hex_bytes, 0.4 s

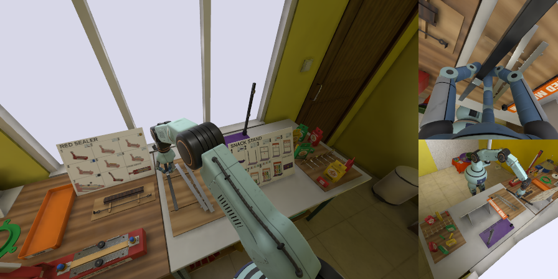R -223 676 518, -2 100 -7, 92 4 38, 10, tips 0 -23 147, 5 4 145, -9 4 143. Base. Camera 1578, 0 66 75, 100 0 0

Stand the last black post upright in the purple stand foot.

C289B14A488DD4376EFFF80080F7FE8028078147F280680A800800800
